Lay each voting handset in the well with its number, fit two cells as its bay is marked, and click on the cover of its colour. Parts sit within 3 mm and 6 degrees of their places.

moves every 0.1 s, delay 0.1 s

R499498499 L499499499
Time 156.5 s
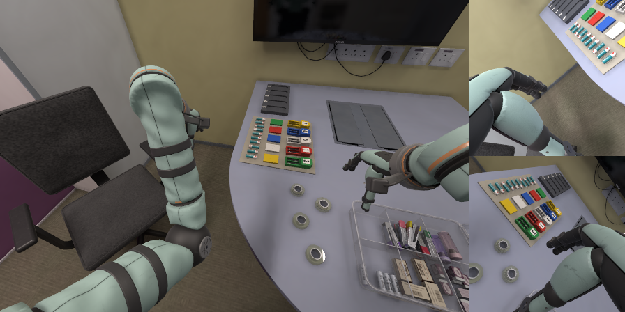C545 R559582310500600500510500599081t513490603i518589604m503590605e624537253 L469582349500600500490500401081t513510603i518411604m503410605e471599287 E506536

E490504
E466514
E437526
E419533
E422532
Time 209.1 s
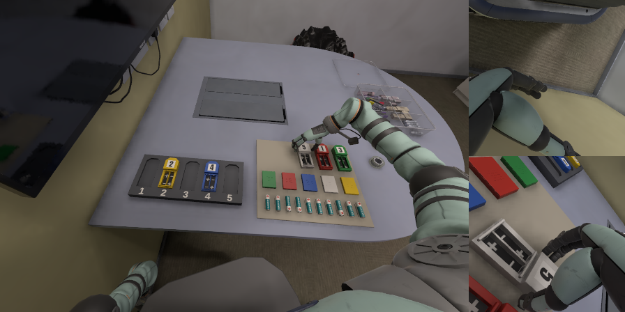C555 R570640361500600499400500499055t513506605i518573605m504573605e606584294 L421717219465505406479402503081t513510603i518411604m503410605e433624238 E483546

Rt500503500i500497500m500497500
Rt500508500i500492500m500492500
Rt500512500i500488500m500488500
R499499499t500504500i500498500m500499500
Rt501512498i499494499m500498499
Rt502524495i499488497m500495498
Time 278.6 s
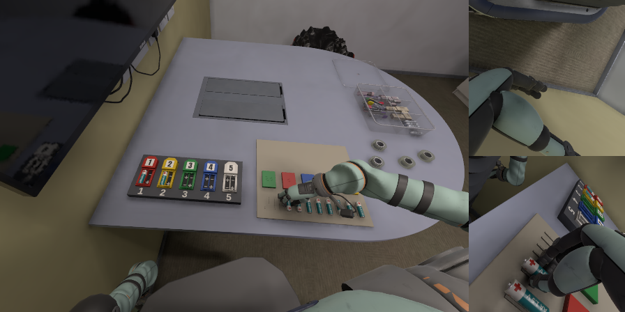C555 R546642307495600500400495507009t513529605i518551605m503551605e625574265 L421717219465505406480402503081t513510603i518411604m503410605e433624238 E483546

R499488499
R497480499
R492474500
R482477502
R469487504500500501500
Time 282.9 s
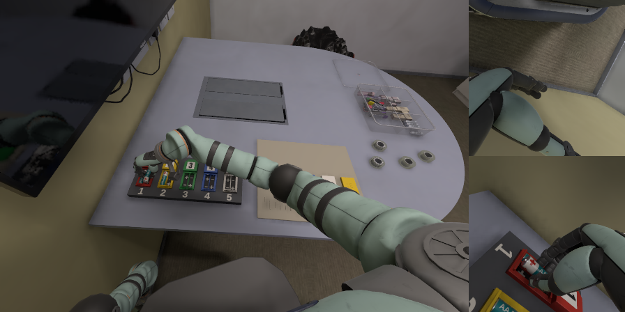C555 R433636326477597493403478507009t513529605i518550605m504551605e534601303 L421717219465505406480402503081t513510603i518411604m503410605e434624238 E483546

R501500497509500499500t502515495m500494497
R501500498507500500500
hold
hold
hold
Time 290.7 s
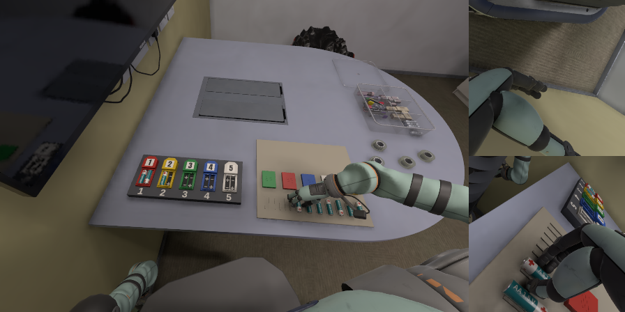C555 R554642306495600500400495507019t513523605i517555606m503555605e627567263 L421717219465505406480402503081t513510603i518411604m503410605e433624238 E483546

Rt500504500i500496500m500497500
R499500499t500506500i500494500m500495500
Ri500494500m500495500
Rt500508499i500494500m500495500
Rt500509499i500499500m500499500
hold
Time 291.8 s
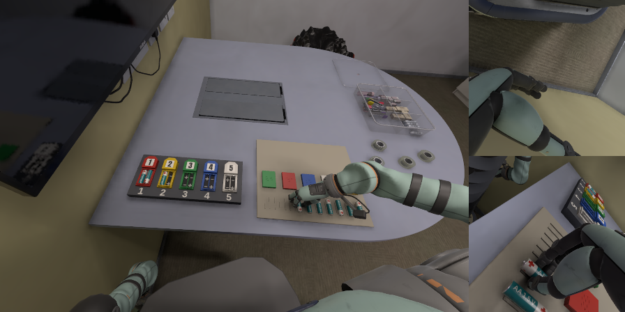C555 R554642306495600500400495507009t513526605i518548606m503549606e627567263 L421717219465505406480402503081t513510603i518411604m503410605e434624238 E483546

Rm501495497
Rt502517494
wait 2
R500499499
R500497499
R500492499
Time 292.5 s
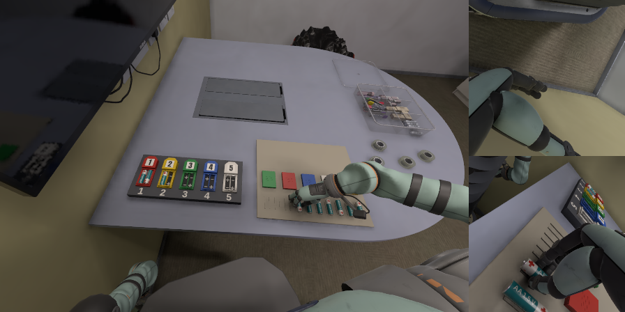C555 R554642306495600500400495507009t513527605i517548606m504550605e627567263 L421717219465505406480402503081t513510603i518411604m503410605e433624238 E483546

R499486499
R496478500
R491474501
R479480502500500501500
R468489504499500502500
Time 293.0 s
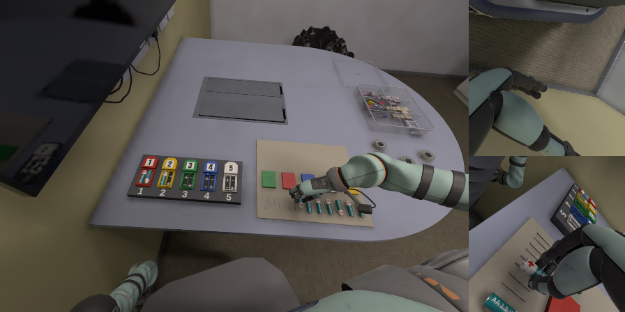C555 R551633307495600500400495507009t513527605i517548606m504549605e628561264 L421717219465505406480402503081t513510603i518411604m503410605e433624238 E483546

R462495506499500502500
R459498507499500502500
R457498507499500503500
R457498506
R457498506500500502500
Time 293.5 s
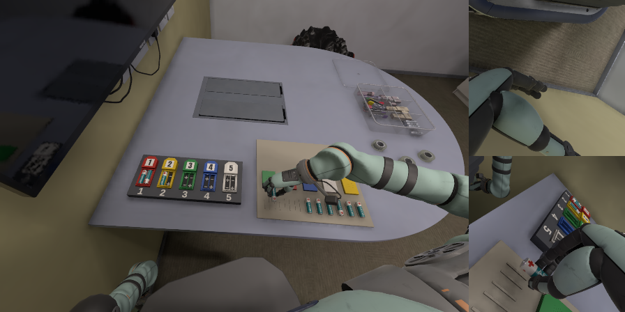C555 R530631311491600498401491507009t513527605i517548606m504549605e620575276 L421717219465505406480402503081t513510603i518411604m503410605e433624238 E483546

R457498506500500503500
R458498507499500503500
R458498507
R458498506500500502500
R458498506500500503500
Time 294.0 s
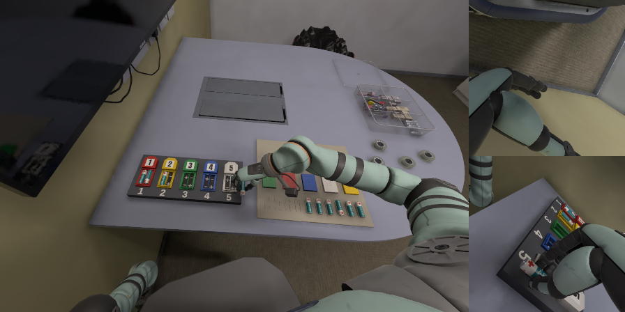C555 R506631315488599497401488507009t513527605i517548606m504549605e605590289 L421717219465505406480402503081t513510603i518411604m503410605e434624238 E483546

R458498507499500503500e465514520
R458498507
R458498506500500502500
R458498506500500503500
R458498507499500503500
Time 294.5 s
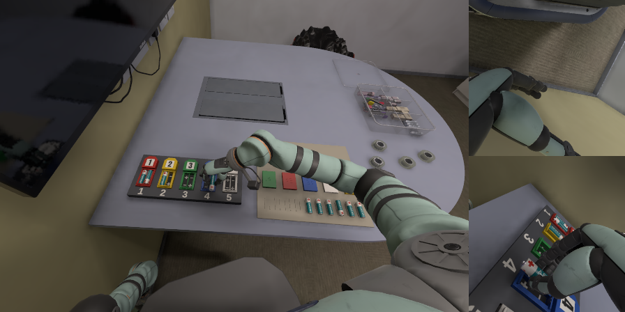C555 R483631319484599495401484507009t513527605i517548606m504549605e585598300 L421717219465505406480402503081t513510603i518411604m503410605e434624238 E483546

R459499507
R459499507500501502500
R459499506500501503500
R460500506500500503500
R464502506499500503500
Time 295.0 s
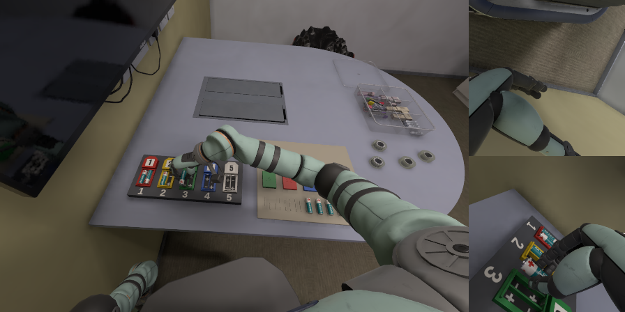C555 R460631323480598493402481507009t513527605i517548606m504549605e563602305 L421717219465505406480402503081t513510603i518411604m503410605e434624238 E483546

R474505505
R485508503e485500500
R494505501
hold
hold
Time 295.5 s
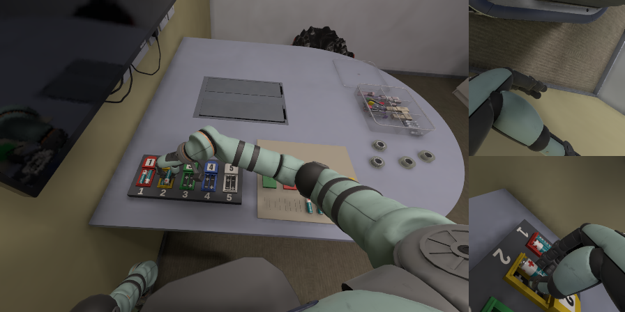C555 R449634325478597492403479507009t513527605i517548606m504549605e551602306 L421717219465505406480402503081t513510603i518411604m503410605e434624238 E483546

hold
hold
R501499500t503516495m500495498
R502499500
hold
hold
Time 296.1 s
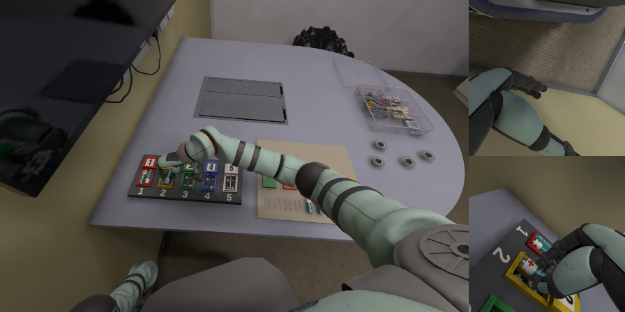C555 R450635325478597492403479507009t513527605i517548606m504549605e551602306 L421717219465505406480402503081t513510603i518411604m503410605e434624238 E483546

hold
R500500500
R499502500499499501500
R500502500
R500501501501500500500
R500500500505500500500
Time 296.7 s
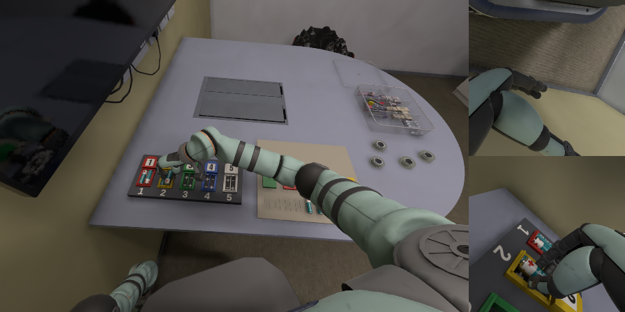C555 R450636326477597491403478507009t513527605i517548606m504549605e551602305 L421717219465505406480402503081t513510603i518411604m503410605e434624238 E483546

R500500497509500500500
R501500497507500500500
hold
hold
hold
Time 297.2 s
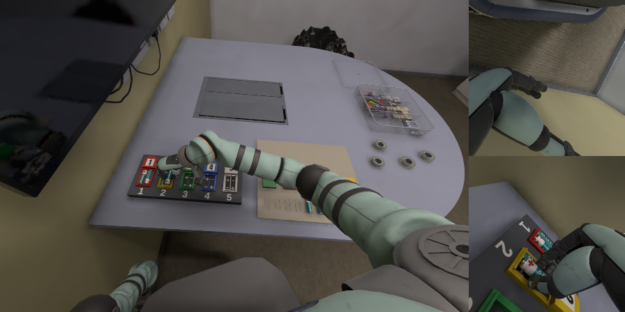C555 R450636326477597500403477505009t513527605i517548606m504549605e552603305 L421717219465505406480402503081t513510603i518411604m503410605e434624238 E483546

Rt502515495m500496499
Rt501507498i500494498m500498499
R500499499t500499500i500501500m500500499
Rm500501500
Rt500498500i500502500m500502500
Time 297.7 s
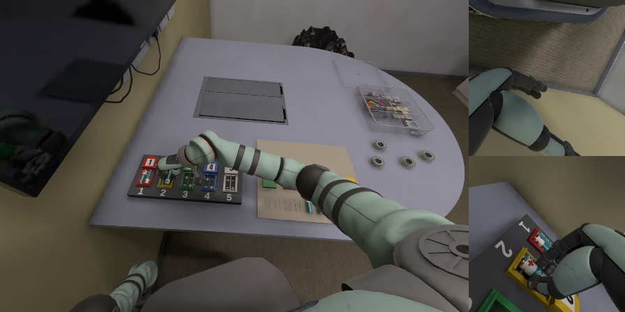C555 R449636326477597500403477505011t513526605i518550606m503550605e552603305 L421717219465505406480402503081t513510603i518411604m503410605e434624238 E483546

Rt500498500i500502500m500502500
Rt500496500i500503500m500503500
Rt500495500i500506499m500505500
Rt500495500i500504499m500503500
Rt499495500
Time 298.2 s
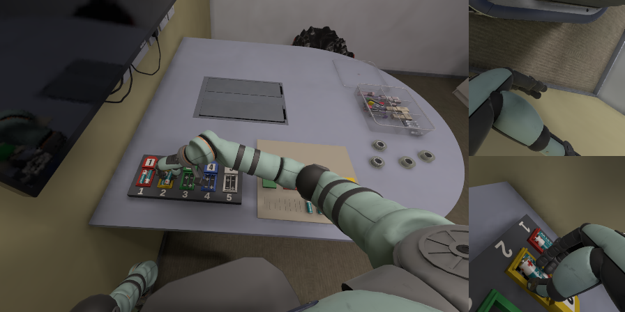C555 R450636326478597500403478505018t513523605i518554606m503554605e551603305 L421717219465505406480402503081t513510603i518411604m503410605e434624238 E483546

Rt499500500
Rt500502500
Ri500499500
Rt500502500
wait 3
R501496499500500498500
R502492498500500495500
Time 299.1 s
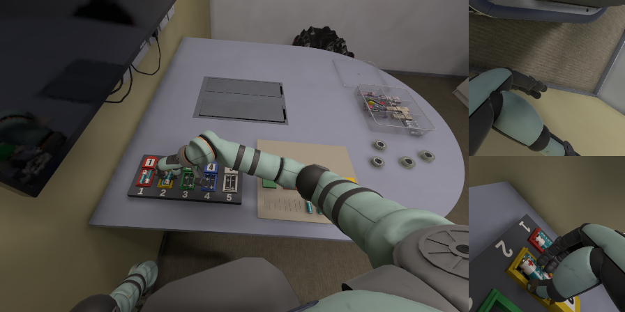C555 R450637325477597500403477505019t513523605i518555605m503555605e552603305 L421717219465505406480402503081t513510603i518411604m503410605e434624238 E483546

R506490498500501493500
R510490498501501493500
R509498498500500495500
R505507499500500497500
R502513500
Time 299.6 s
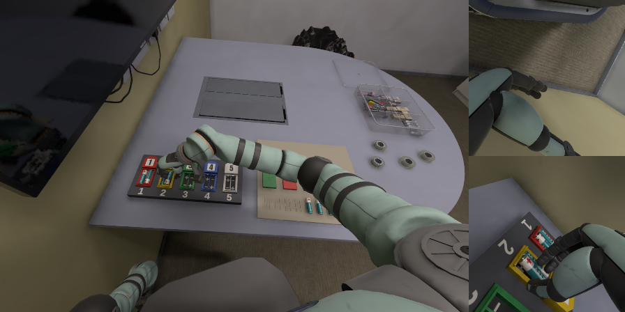C555 R453634325488599501401488505019t513523605i518555605m503555605e552599308 L421717219465505406480402503081t513510603i518411604m503410605e434624238 E483546

R501514499
R501512499
Ri500503501
Ri500505502m500502501
R500508500i501507502m500504502
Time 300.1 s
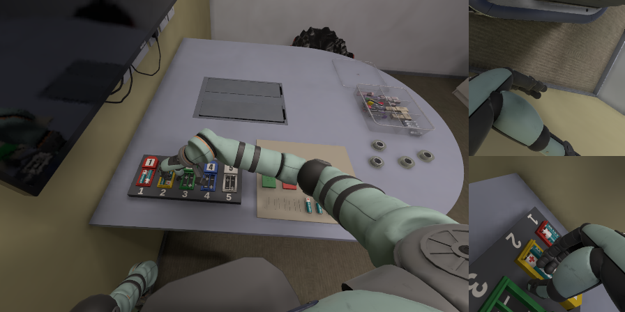C555 R453637326488599501401488506015t513523605i517550604m503553604e552601308 L421717219465505406480402502081t513510603i518411604m503410605e433624239 E483546

Ri501509503m500505503
Ri501510503m500506504
R499503500i501511503
R499497500i501512503m500507504
R502489499i501512502
R508481497i500511502
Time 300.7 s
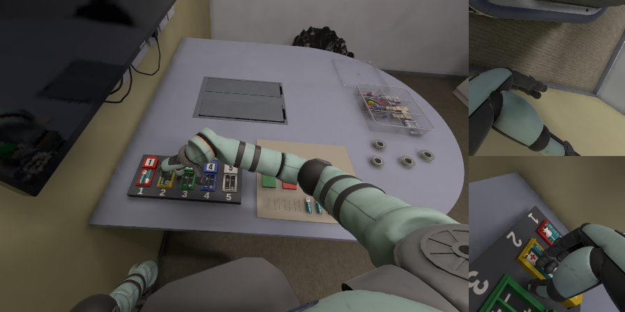C555 R454637325489599501401488506017t513524605i518552605m504554605e552600308 L421717219465505406480402503081t513510603i518411604m503410605e433624238 E483546

R521482495i500501500m500500499
R535489492i499495499m500497498e533495500
R545496491i500493499
R550498491499500499500i500495499
R552499490
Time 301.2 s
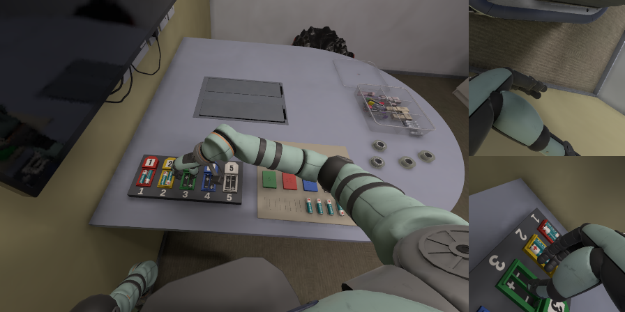C555 R468631322489599501401489506021t513523605i518557606m504556606e567598308 L421717219465505406480402503081t513510603i518411604m503410605e434624238 E483546

R553500490500500499500
R553499490500500499500
R553499490500500498500e548483480
R553500490e547479479
R553500490
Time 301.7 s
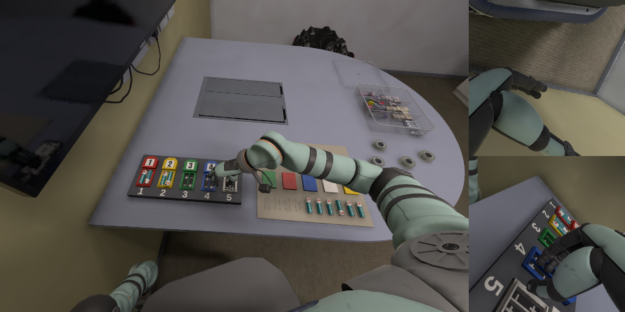C555 R496631317491600501401491506019t513523605i518555606m504556605e594594298 L421717219465505406480402503081t513510603i518411604m503410605e434624238 E483546

R553499490499500499500
R553499490
R553499490500500498500
R553499490
R552499490e527453472
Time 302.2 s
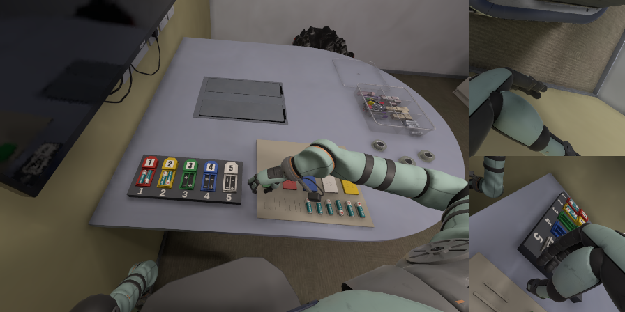C555 R525631312492600501401492506019t513523605i518555606m504556605e617578281 L421717219465505406480402503081t513510603i518411604m503410605e433624238 E483546

R552499491
R551499491500500498500
R550500490
R542504492
R530511494500501499500
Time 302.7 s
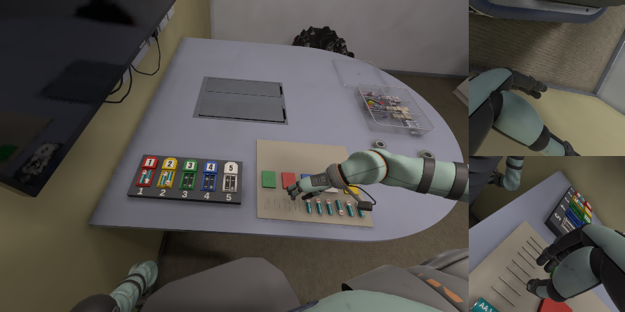C555 R554631307494600501400494506019t513523605i518555606m504556605e627553266 L421717219465505406480402503081t513510603i518411604m503410605e433624238 E483546

R518514496
R507513498
R501508499
hold
hold
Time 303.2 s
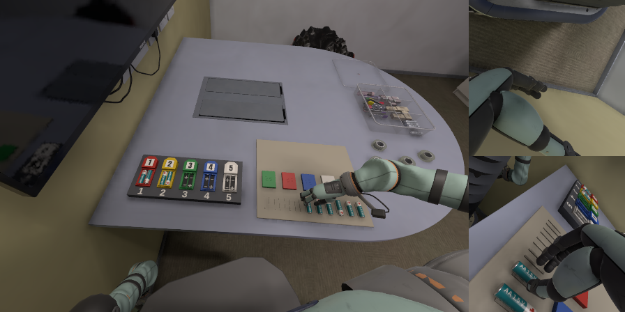C555 R563638306494600501400494507019t513523605i518555606m504556605e629555261 L421717219465505406480402503081t513510603i518411604m503410605e433624238 E483546

hold
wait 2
R498498498
hold
hold
R500500499
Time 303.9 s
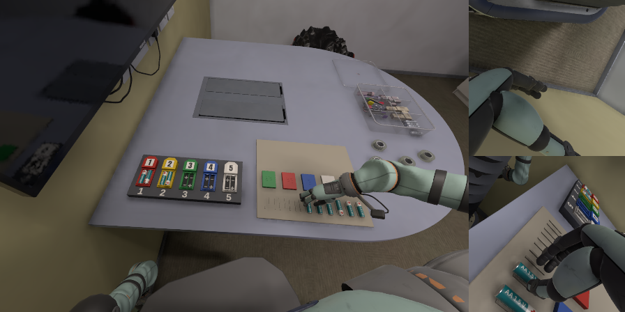C555 R562638306495600501400495507019t513523605i518555606m504556605e629555261 L421717219465505406480402503081t513510603i518411604m503410605e433624238 E483546

R500504500499499500500
R500508500
R500508499
R500506499
R499503499
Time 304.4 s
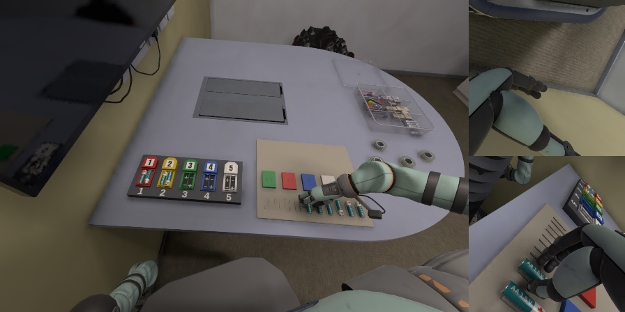C555 R562641306494600500400494506019t513523605i518555606m504556605e628559261 L421717219465505406480402503081t513510603i518411604m503410605e433624238 E483546

hold
hold
hold
Rt500505500i500494500m500495500
R500500499
Rt500506500i500494500m500495500
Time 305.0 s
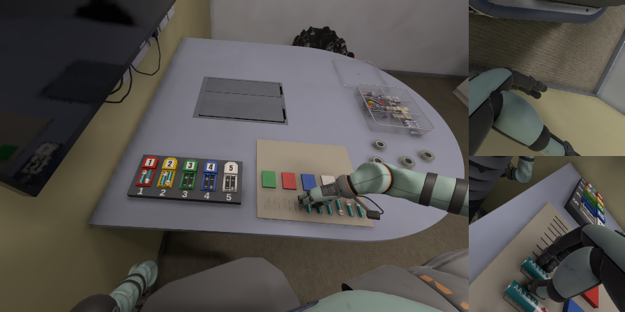C555 R562642306495600500400495506018t512523605i518554606m504555605e628559262 L421717219465505406480402503081t513510603i518411604m503410605e433624238 E483546

Rt500507500m500495500
Rt500508499i500499499m500495500
Rt500510499m500500499
Rt500508499i500498500m500498499
Rt501511497i499494499m500496498
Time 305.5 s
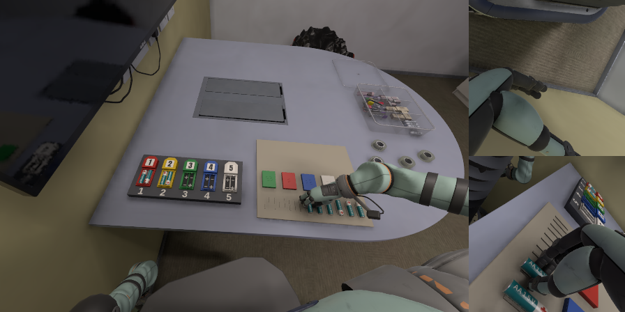C555 R563642306495600500400495506012t512526606i518550605m504550606e628559262 L421717219465505406480402503081t513510603i518411604m503410605e433624239 E483546

Rt501515495i499490497m500494498
Rt502518493i499488495m500492497
Ri499489496
hold
hold
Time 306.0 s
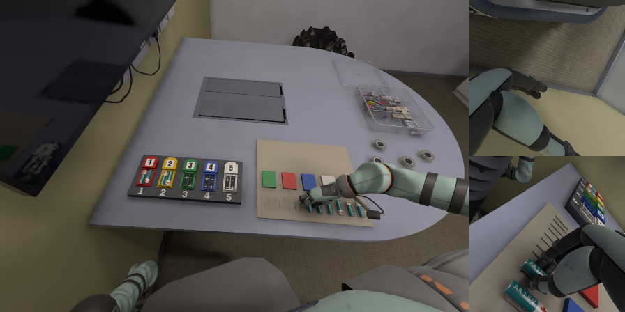C555 R563642306495600500400495506009t512527605i518548605m504550606e628559262 L421717219465505406480402503081t513510603i518411604m503410605e433624238 E483546

hold
hold
R500499499
R500495499
R500488499
R497481499
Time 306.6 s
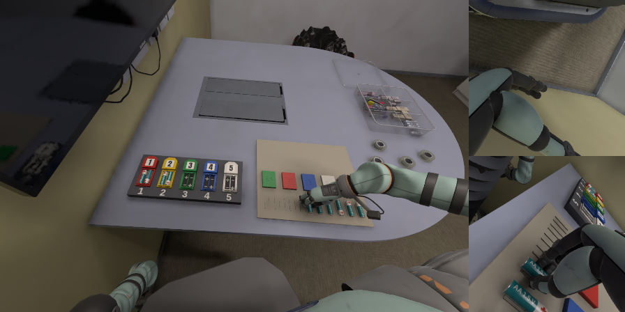C555 R563641306495600500400495506009t512528605i517549606m503550606e628559262 L421717219465505406480402503081t513510603i518411604m503410605e433624238 E483546

R493475500
R484476502
R471485504501500500500
R462494506
R458497507501500500500
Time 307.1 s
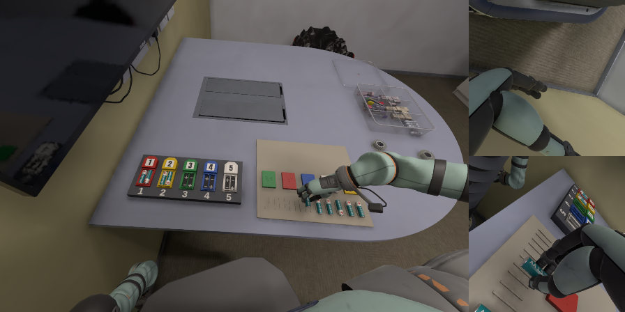C555 R555632307495600501400495506009t512528605i517549606m503549606e627551267 L421717219465505406480402503081t513510603i518411604m503410605e433624238 E483546

R456498508
R455498507501500500500
R455498507502500500500
R455498507
R455497507
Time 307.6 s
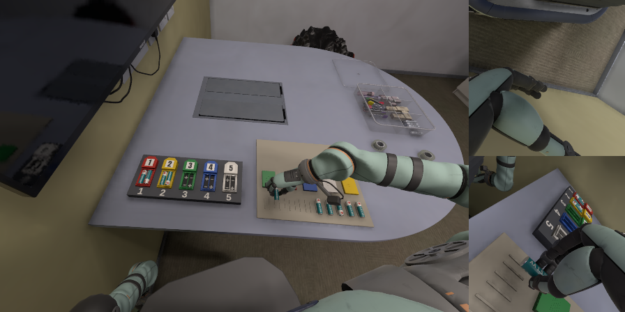C555 R532631311496600502400496506009t512528605i517549606m503549606e620570280 L421717219465505406480402503081t513510603i518411604m503410605e433624238 E483546

R456498507502500500500
R456498507t501517495
R456498507
R456498507502500501500
R456498507
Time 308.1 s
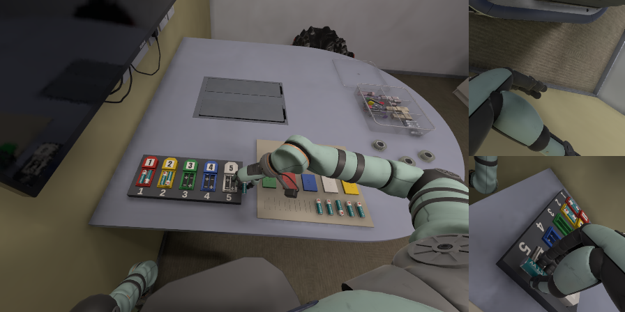C555 R508631316496600504400496506009t512528605i517549606m503549606e602588294 L421717219465505406480402503081t513510603i518411604m503410605e434624238 E483546

R456498507
R457498507501500500500e459509520
R457498507502500500500e459506518
R457498507e458506515
R457499506e459505512
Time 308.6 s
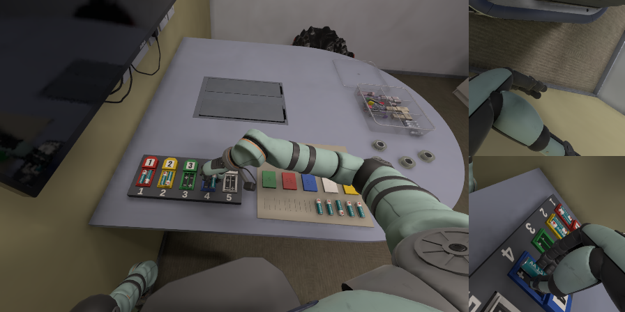C555 R484631321496600506400496506009t512528605i517549606m503549606e580595305 L421717219465505406480402503081t513510603i518411604m503410605e434624238 E483546

R459500506502500501500e460503509
R467504506
R478508504
R489507501
R497502500
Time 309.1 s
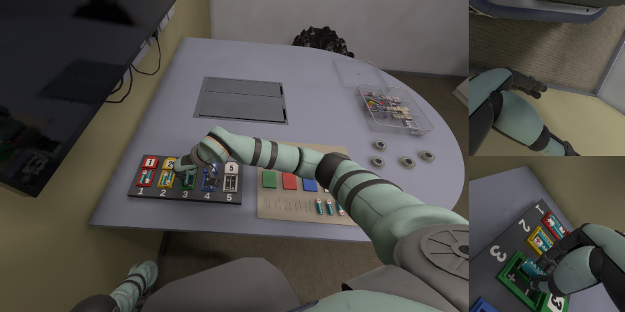C555 R464634324496600508400495505009t512528605i517549606m503549606e561597310 L421717219465505406480402503081t513510603i518411604m503410605e434624238 E483546

hold
hold
R500499499
hold
R500499499501500500500
R499499499
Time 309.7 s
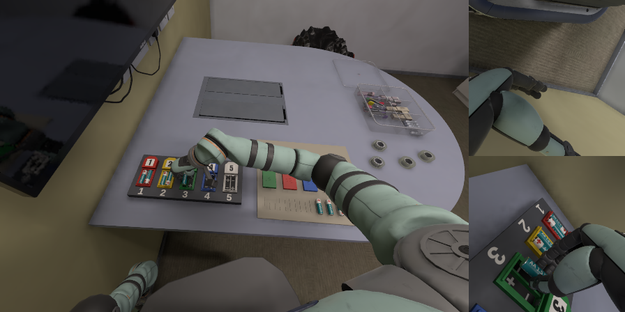C555 R463635325495600508400495505009t512528605i517549606m503549606e560598309 L421717219465505406480402503081t513510603i518411604m503410605e434624238 E483546

R498500499
R499501499
R500501498
R501501497
R501502498498500500500
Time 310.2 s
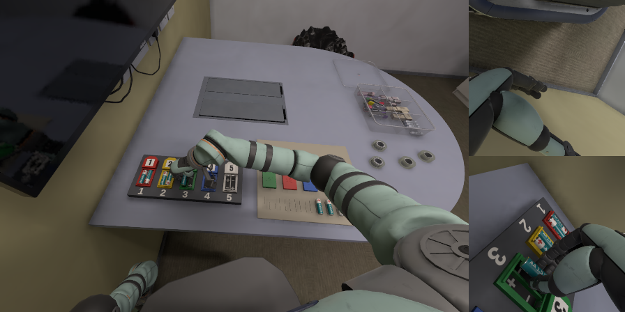C555 R463636324495599509400495505009t512528605i517549606m503549606e560598309 L421717219465505406480402503081t513510603i518411604m503410605e434624238 E483546

R500502500493500500500
R500502501492500500500
hold
R501499499499500500500
hold
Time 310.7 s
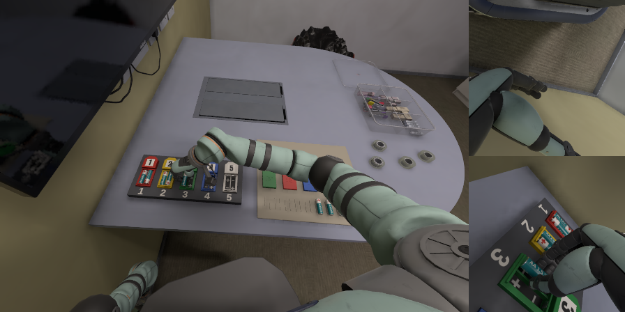C555 R463637324495600500400495506009t512528605i517549606m503549606e559599309 L421717219465505406480402503081t513510603i518411604m503410605e434624238 E483546

hold
Rt500509498i500494498m500497499
R500500499t500499500i500499500m500499500
Ri500501500m500501500
Rt500499500i500502500m500502500
Rt500499500i500503500m500503500
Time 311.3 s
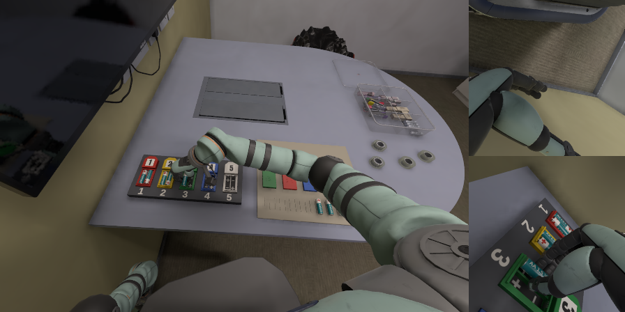C555 R462637324495600500400495506012t511525606i517550606m503550606e559599309 L421717219465505406480402503081t513510603i518411604m503410605e434624238 E483546

Rt500498500i500503500m500503500
Rt501495499i500505500m500506500
Rt501497499m500506500
Rt501499499i500502499m500504499
Rm500499500
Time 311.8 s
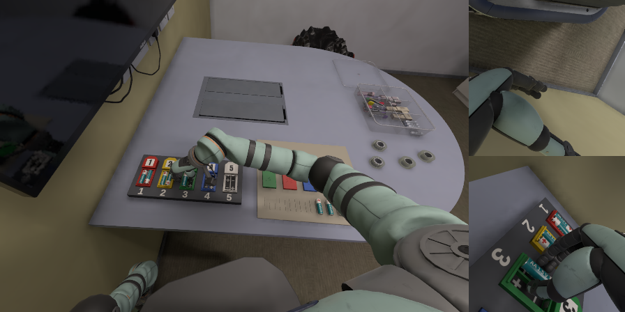C555 R463637324495600500400495506022t512522605i518555606m503557606e559599308 L421717219465505406480402503081t513510603i518411604m503410605e434624238 E483546

Rt500501500m500498500
hold
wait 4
R502495500500500501500
R503489500500500503500
R506488499501500504500
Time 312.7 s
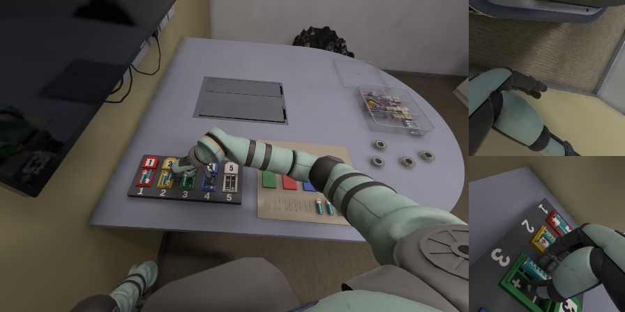C555 R463637324495600500400495506020t512523605i518555605m503555605e559599308 L421717219465505406480402503081t513510603i518411604m503410605e434624238 E483546

R511490499501499504500
R511498499500499503500
R506507499
R502513499
R501515499
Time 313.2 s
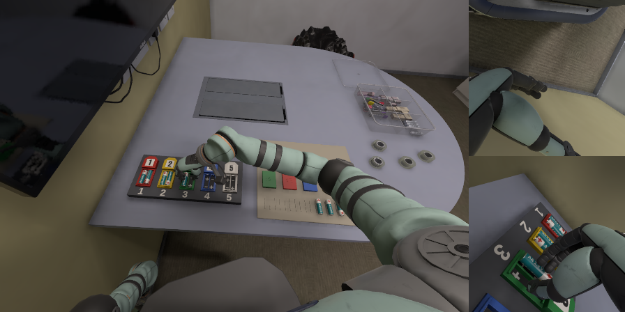C555 R466635324489599501401489505020t512523605i518555605m503555605e564600307 L421717219465505406480402503081t513510603i518411604m503410605e434624238 E483546

R501514498
hold
Rt501500500i500498501m501496500
Rt501500500m501495499
R502509499i501496500m501494499
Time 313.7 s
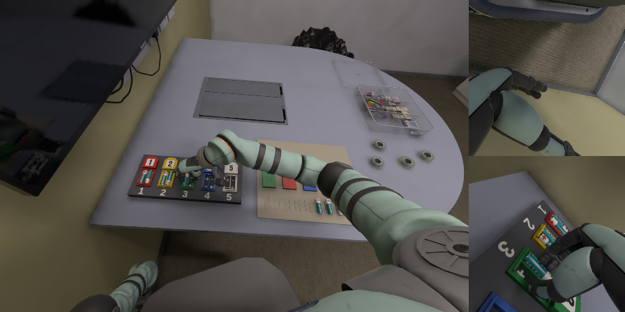C555 R466637325488599501401488505022t512524604i517557605m503559606e564601306 L421717219465505406480402502081t513510603i518411604m503410605e434624239 E483546

hold
Rm500493498
R502505499500498499500i500495499m500492498
R503497499500495499500
R503492500499490499500t501501500i500495499m500491497
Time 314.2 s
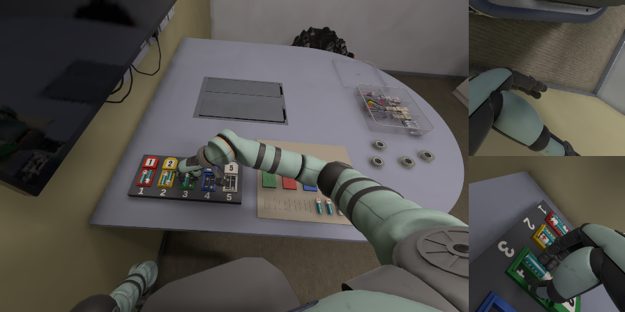C555 R466637325488599501401488504022t513523604i518557606m503558606e564601307 L421717219465505406480402503081t513510603i518411604m503410605e434624238 E483546

R503490501500486499500i500495499
R502493501500484500500m500498499
R500497501500483500500t499500500i500501500m500504501
R499501501500486500500i500503500
R500506501m500504501
